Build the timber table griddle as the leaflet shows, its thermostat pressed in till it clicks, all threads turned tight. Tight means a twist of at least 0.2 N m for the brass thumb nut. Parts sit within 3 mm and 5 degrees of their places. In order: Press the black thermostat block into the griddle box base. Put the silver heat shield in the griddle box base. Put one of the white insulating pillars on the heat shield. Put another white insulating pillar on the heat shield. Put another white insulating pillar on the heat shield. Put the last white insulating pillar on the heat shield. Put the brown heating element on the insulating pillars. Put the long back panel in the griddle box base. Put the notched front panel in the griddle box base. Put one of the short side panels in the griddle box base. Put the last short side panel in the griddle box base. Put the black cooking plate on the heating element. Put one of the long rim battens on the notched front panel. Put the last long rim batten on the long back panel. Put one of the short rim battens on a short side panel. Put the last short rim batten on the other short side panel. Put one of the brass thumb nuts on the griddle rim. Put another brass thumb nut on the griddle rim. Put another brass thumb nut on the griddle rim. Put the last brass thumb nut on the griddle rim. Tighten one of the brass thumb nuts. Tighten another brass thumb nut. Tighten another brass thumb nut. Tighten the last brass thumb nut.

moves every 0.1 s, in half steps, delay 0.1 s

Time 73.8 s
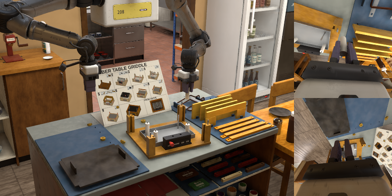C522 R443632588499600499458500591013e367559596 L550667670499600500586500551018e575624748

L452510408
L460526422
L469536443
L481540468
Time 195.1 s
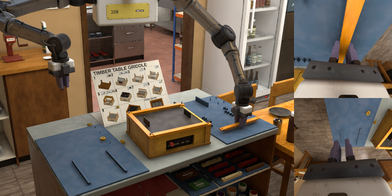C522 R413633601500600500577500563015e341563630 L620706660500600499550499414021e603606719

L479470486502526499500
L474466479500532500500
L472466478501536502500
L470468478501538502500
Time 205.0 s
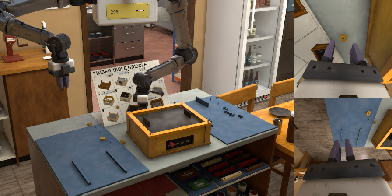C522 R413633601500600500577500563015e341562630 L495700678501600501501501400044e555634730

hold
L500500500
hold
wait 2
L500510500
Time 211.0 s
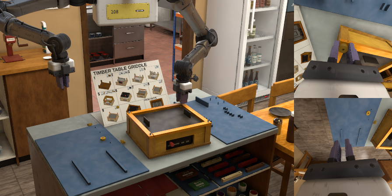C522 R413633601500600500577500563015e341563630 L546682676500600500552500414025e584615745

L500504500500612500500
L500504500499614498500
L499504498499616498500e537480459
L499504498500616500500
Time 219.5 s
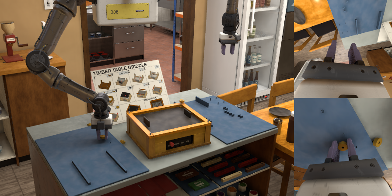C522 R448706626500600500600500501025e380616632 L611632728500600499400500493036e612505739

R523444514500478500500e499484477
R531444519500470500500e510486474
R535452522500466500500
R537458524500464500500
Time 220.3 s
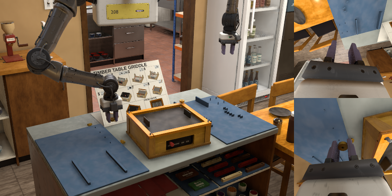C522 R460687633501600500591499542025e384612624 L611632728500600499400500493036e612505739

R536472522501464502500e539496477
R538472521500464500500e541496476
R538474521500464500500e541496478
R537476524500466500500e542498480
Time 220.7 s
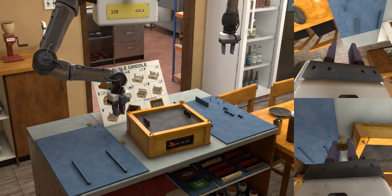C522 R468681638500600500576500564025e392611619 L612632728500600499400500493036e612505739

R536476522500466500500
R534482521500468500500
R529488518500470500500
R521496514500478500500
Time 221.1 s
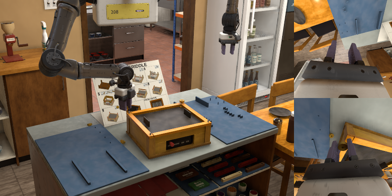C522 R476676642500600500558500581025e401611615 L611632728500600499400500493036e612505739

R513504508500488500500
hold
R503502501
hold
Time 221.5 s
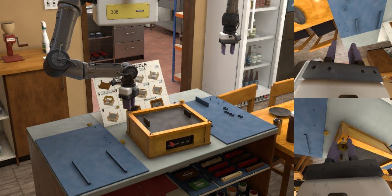C522 R479676644500600500549500587025e405612615 L612632728500600499400500493036e612505739

hold
hold
R503506501
R503512501
R503514501
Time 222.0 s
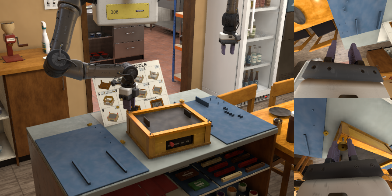C522 R480677644500600500549500587025e405612615 L611632728500600499400500493036e612505739

R500514500
R500516500501498502500
R500516500
R500514500500500500500
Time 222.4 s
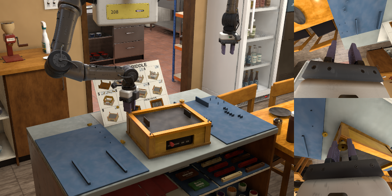C522 R480680645500600500548500588025e406613616 L611632728500600499400500493036e612505739

R500512500
R500508500
R500504500
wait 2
R500502500500546500500e489516518
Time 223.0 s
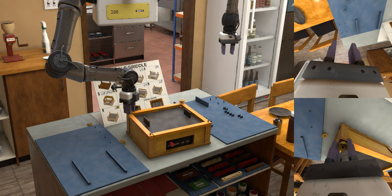C522 R480682645500600500549500587024e406614617 L611632728500600499400500493036e612505739

R500504500500592500500
R500504500500614500500
R500504500502614499500e477538560
R503504501502614499500
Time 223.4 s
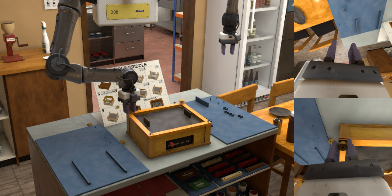C522 R480682644500600500586500551024e402619624 L611632728500600499400500493036e612505739

R503504501500614500500
R503504501499616498500e488536567
R503502503499616498500
R505502503500614500500e496532571
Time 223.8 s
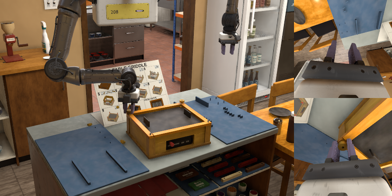C522 R479682644500600501596500471024e399627637 L611632728500600499400500493036e612505739

R505504503500614500500
R507502502499614498500
R506502500499608498500e517534612
R506504500500570500500
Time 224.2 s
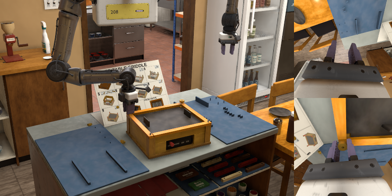C522 R479682645500600500544500410023e398633653 L611632728500600499400500493036e612505739

R506504498500528500500
hold
hold
R502500499
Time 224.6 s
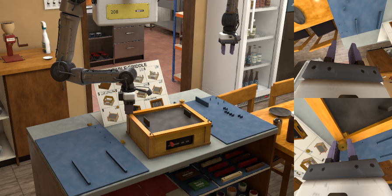C522 R479682645500600500515500401023e400636664 L611632728500600499400500493036e612505739

hold
hold
hold
R500500500
hold
hold
hold
R500500500500500500513
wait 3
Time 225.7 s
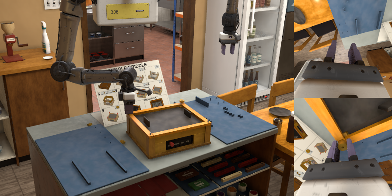C522 R479682645500600500515500401023e400636664 L612632728500600499400500493036e612505739

hold
hold
hold
R502492499e505502509
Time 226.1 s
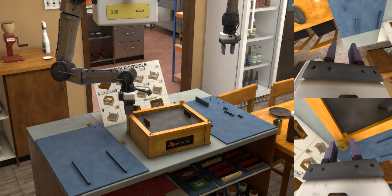C522 R479682645500600500515500401036e400636664 L611632728500600499400500493036e612505739

R506480498e511506522
R506474500e511506522
R502472499500498500500
R497474497500490500500
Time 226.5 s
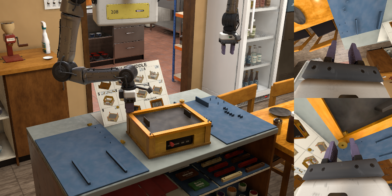C522 R480679645500600500515500401036e401637667 L612632728500600499400500493036e612505739

R498476494500480500497
R498482492500470500500
R499486490500466500500
R497492490500464500500
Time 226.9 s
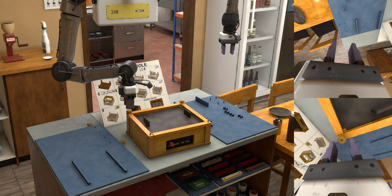C522 R479674644500600500528500404036e401636664 L612632728500600499400500493036e612505739

R498494492500462500500
R498498492500462500500e492488461
R497500490500462500500
R499502490500462500500
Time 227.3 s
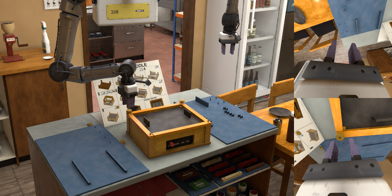C522 R479672642500600500553500415033e399634657 L611632728500600499400500493036e612505739

R498502492500462500500
R498502492500462500500
R497502490500462500500
R497504490500464500500
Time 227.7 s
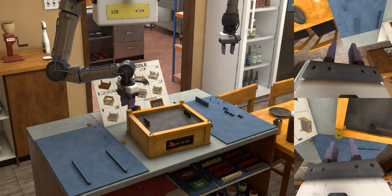C522 R478673640500600500575500433033e397632650 L611632728500600499400500493036e612505739

R498502492501464502500
R498502492501462502500e497486465
R499502490502462499500
R497502490502462499500
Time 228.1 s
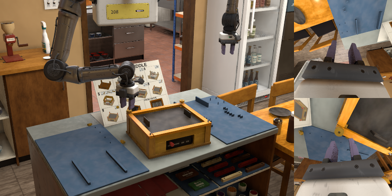C522 R478673638499600500590501456033e397629644 L612632728500600499400500493036e612505739

R498502492500462500500
R498502492500462500500
R497502490500464500500
R497502490500464500500
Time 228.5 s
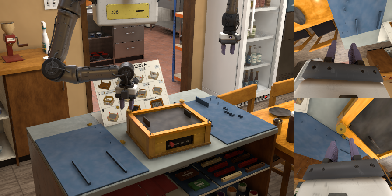C522 R477674636499600500599501483033e396626638 L612632728500600499400500493036e612505739

R498502492500462500500
R497502490501462502500
R497502490501462502500e501482470
R498502492500462500500e501482470
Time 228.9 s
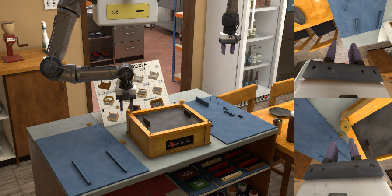C522 R477674635499600500599501511033e396624633 L611632728500600499400500493036e612505739

R497502490500462500500
R498502492502462499500
R499502492502464499500
R499502490500464500500
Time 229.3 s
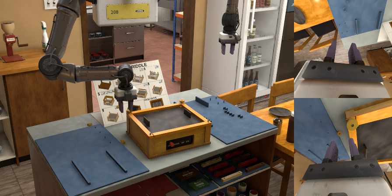C522 R476675633499600500591501541033e396619627 L611632728500600499400500493036e612505739

R497502490501462502500
R497502490501462502500
R497502490500462500500
R498502492500462500500
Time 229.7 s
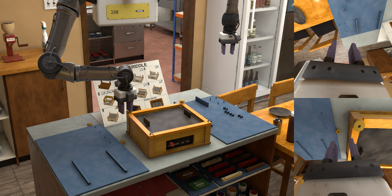C522 R476675631498600500578502562033e396617623 L611632728500600499400500493036e612505739

R496502493500462500500
R497502490500464500500e503480478
R497502490501464502500
R499502490501462502500
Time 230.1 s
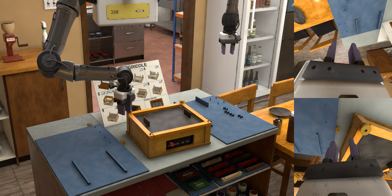C522 R475676629498600499558502581033e396614619 L611632728500600499400500493036e612505739

R499502492502462499500
R498502492502462499500
R497502490500462500500
R498504492500462500500
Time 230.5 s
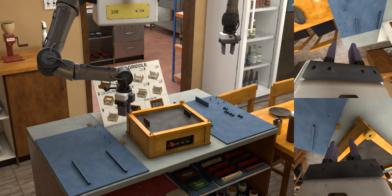C522 R474676627498600500533501594033e397610616 L611632728500600499400500493036e612505739

R498502492501464502500
R497502490501464502500
R499502492500462500500
R498504492500462500500
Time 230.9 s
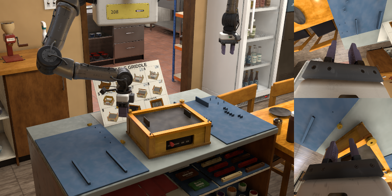C522 R474677625497600499506501600033e398607612 L611632728500600499400500493036e612505739

R498508492501462502500
R497516490501462502500e510484484
R497522490500462500500e510488486
R497534490502466499500e512496492
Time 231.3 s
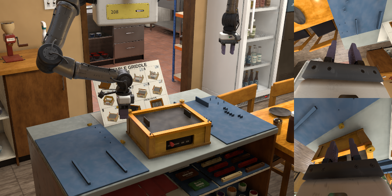C522 R473679623497600499478501598033e400604609 L612632728500600499400500493036e612505739

R498546492502468499500
R498560494500472500500
R499574496500480500500
R500572500500488500500
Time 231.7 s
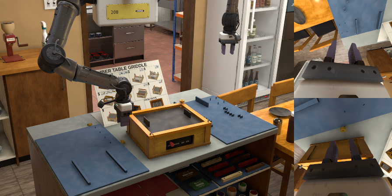C522 R473688622497600498455500589033e403605609 L611632728500600499400500493036e612505739

R500552500500494500500
R500530500
R499512498
hold
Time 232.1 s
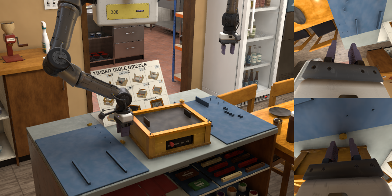C522 R473700621497600499450500587033e406610612 L611632728500600499400500493036e612505739

hold
hold
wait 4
R500510500502500499500
R499520503
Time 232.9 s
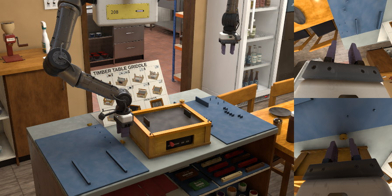C522 R473700621497600499450500587033e406610612 L611632728500600499400500493036e612505739

R499532503503500497500
R499540503
R497534499
R500522500
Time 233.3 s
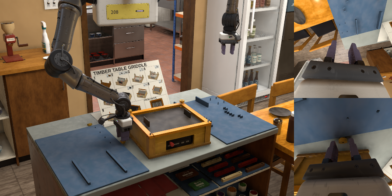C522 R472707622499600500450499587033e408612615 L611632728500600499400500493036e612505739

R500512500
hold
hold
R500500500500500500467
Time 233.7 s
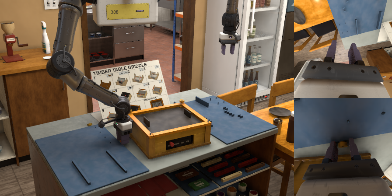C522 R472710622499600500450499587033e409614616 L611632728500600499400500493036e612505739

hold
hold
hold
hold
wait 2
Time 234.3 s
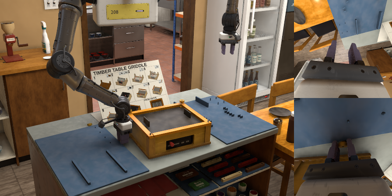C522 R472710622499600501450499587024e409614616 L611632728500600499400500493036e612505739

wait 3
R500490500
R500478500
R501466497
R503456497e489476480
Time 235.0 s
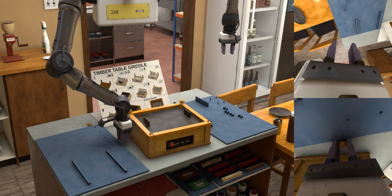C522 R472708622499600500450499587023e408613615 L611632728500600499400500493036e612505739

R506436494504496499500e486466471
R512418486507494496500e485458465
R524412476512488492500
R535418466516484491500
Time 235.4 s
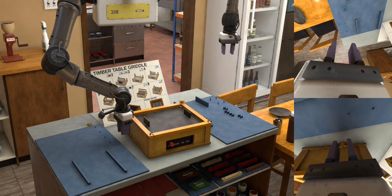C522 R474692620501600504447498585023e404603608 L611632728500600499400500493036e612505739

R545434458519480488500
R549448455522478484500
R550462452521476481500
R551474450521476481500
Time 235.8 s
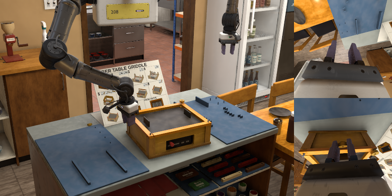C522 R482680612508598517437492577023e406597603 L612632728500600499400500493036e612505739

R551480450520478479500
R551482450519478479500
R549484451518478477500
R550486452518478477500
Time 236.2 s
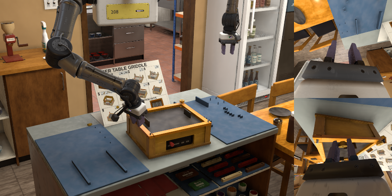C522 R493675601518593533423492564023e413596601 L611632728500600499400500493036e612505739

R545492456516482478500
R538498461513484481500
R527504472508488487500
R518508484503492491500
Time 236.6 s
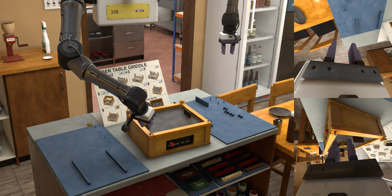C522 R503673592526584547415497552023e425599603 L612632728500600499400500493036e612505739

R506508494
hold
hold
hold
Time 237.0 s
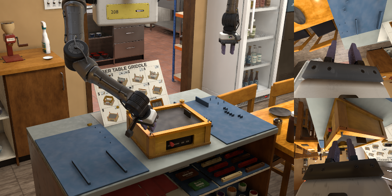C522 R505674590528582549413500549023e429600604 L611632728500600499400500493036e612505739

R500500500502500499500
hold
hold
hold
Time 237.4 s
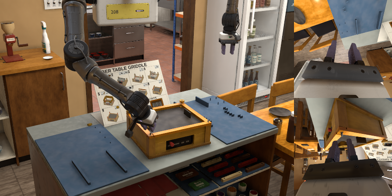C522 R505674590528582550413500549023e429600604 L611632728500600499400500493036e612505739

R501506502499500503500
R501512502
R501516502
R500516500
R499516498
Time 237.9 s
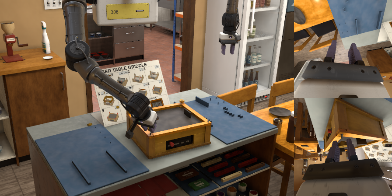C522 R505677590527582550413499549023e431601606 L612632728500600499400500493036e612505739

R500514500
R500514500
R500514500
hold
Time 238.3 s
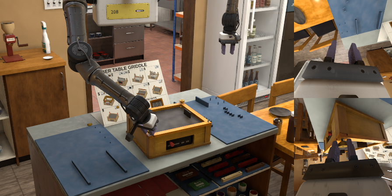C522 R505680590527582550413499549023e433602607 L611632728500600499400500493036e612505739

hold
hold
hold
hold
hold
hold
R500500500
hold
hold
hold
R500500500500500500513
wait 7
